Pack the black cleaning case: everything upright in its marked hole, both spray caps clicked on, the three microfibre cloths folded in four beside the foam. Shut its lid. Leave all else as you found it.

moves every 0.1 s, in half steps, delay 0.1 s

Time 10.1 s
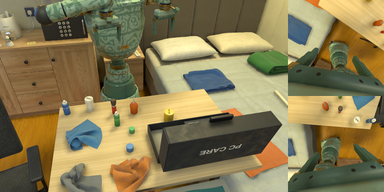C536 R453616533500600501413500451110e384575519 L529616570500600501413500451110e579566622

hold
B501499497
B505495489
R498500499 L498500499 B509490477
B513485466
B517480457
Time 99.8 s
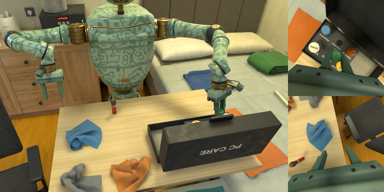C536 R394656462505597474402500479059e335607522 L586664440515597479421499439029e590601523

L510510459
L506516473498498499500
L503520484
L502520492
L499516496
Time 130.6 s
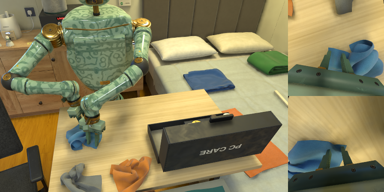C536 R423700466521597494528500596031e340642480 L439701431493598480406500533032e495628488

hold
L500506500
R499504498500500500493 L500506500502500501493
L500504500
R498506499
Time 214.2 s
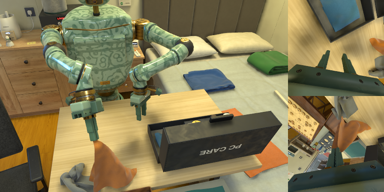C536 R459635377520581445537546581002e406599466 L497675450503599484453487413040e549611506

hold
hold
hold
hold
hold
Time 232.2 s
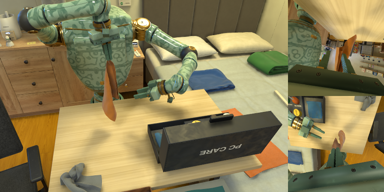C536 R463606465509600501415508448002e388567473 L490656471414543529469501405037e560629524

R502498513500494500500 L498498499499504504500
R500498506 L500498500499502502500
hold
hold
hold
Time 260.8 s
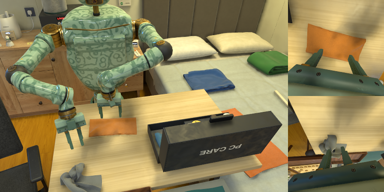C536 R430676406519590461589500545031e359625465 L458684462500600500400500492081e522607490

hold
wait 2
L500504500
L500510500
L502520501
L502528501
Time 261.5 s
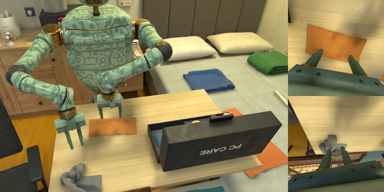C536 R430676406519590461589500545031e359625465 L459687462500600500400500491081e521609490

L502536501
L502540499
L501538498
L500532500
L502522501
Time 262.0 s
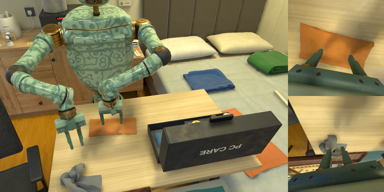C536 R430676406519590461589500545031e359625465 L459696461500600501400500492081e520614489

L499512502
L499504502
hold
L500500500
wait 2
L499500502
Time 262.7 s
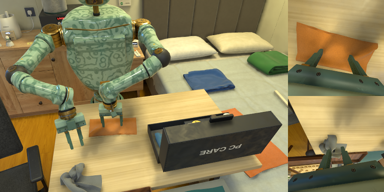C536 R430676406519590461589500545031e359625465 L459699461500600500400500492081e520616489

L501502502
L502504501
L500504500500500500492
hold
L499502502
hold
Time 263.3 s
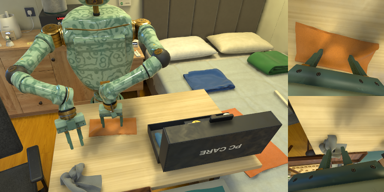C536 R430676406519590461589500545031e359625465 L459700461500600500400500492081e520617489

hold
hold
L500502500
L500504500
L499504502
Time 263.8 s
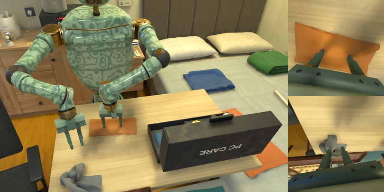C536 R430676406519590461589500545031e359625465 L459701461500600500400500492073e520617489

L499504502
hold
R500498500 L499506502
hold
L499504502
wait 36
L499504502500500500490
L499506502500500500490
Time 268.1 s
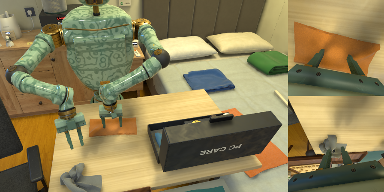C536 R430675406519590461589500545031e359625465 L459701461500600500400500492073e519617489

hold
L502504501
L502504501500500500493
hold
L499504502500500500492
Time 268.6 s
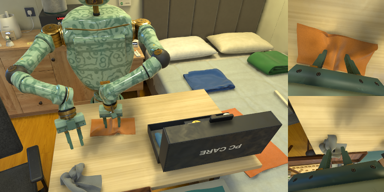C536 R430675406519590461589500545031e359625465 L459701461500600500400500492056e519617489

hold
L500506500500500500492
hold
L501504502500500500493
hold
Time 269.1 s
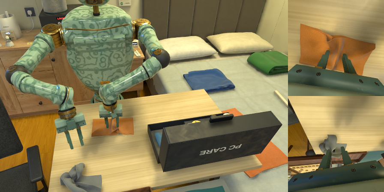C536 R430675406519590461589500545031e359625465 L459701461500600500400500492041e519617489

L502504501500500500491
hold
L499506502500500500493
hold
L502504501500500500491
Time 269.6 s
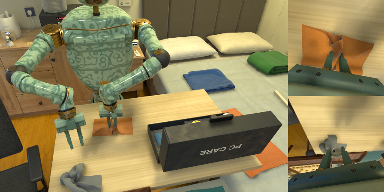C536 R430675406519590461589500545031e359625465 L459701461500600500400500492019e520617490

hold
L500506500500500500495
L499504502500500500495
L499504502
hold
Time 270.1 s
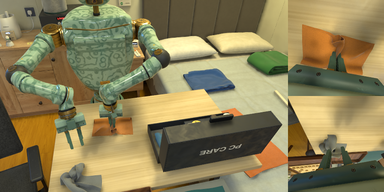C536 R430675406519590461589500545031e359625465 L459701461500600500400500492004e520617490

hold
hold
hold
L499506502
hold
hold
L500504500
hold
hold
hold
hold
hold
hold
L499506502
hold
L499504502
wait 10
L500506500
hold
L499504502
hold
hold
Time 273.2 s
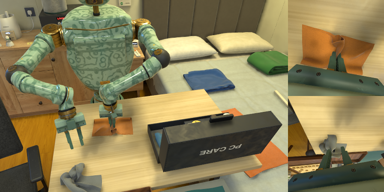C536 R430675406519590461589500545031e359625465 L459701461500600500400500492004e519617490

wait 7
L499506502
hold
hold
L500504500
hold
hold
hold
hold
hold
L499506502
hold
hold
L499502502
L499500502
L502492501
L502484501
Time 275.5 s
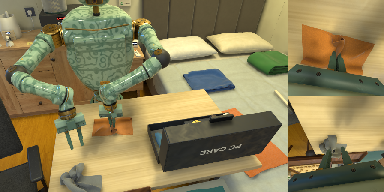C536 R430676406519590461589500545031e359625465 L459700461500600500400500492004e520617489

L499480502
L499476502
L500474500
L500476500
L500478500
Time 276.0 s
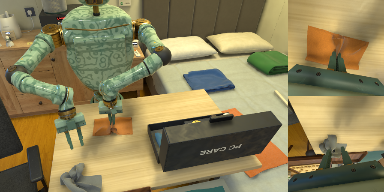C536 R430675406519590461589500545031e359625465 L459695461500600500400500492004e521614489

L502482501
L501488502
L499492502
hold
hold
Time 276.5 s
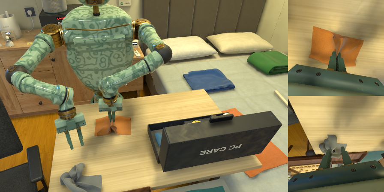C536 R430675406519590461589500545031e359625465 L459691461500600500400500492004e521611490

hold
L502492501
L501482502500498500500
L501468502500494500500
L504454501500492500500
L506444502500490500500
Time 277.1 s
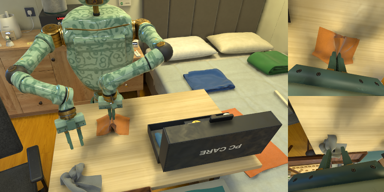C536 R430675406519590461589500545031e359625465 L460686461500600500401500489004e522609490

L508438502500488500500
L511442505500486500500
L515450505500482500500
L524466505500478500500
L530478505500472500500
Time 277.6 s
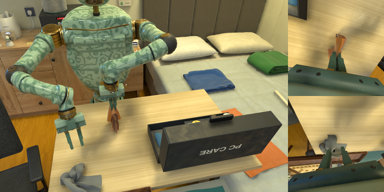C536 R430675406519590461589500545031e359625465 L463671462500600499403500475004e526599492

L536488507500470500500
L538492507500468500500
L539492510500466500500
L539492508500466500500
L539494508502466501500
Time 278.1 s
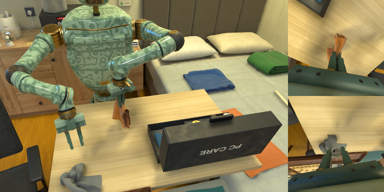C536 R430676406519590461589500545031e359625465 L473668464500600499415500447004e535598496

L538494507502466501500
L538494507501468498500
L539492508501468498500
L539494510500466500500
L539494508500466500500
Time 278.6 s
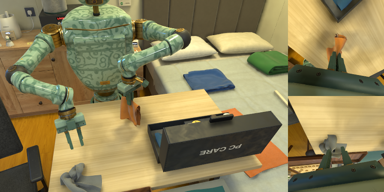C536 R430675406519590461589500545031e359625465 L484667466500600500436500423004e544598502

L539494508500466500500
L541494508500466500500
L546498508500468500500
L550502507500468500500
L553506506500466500500
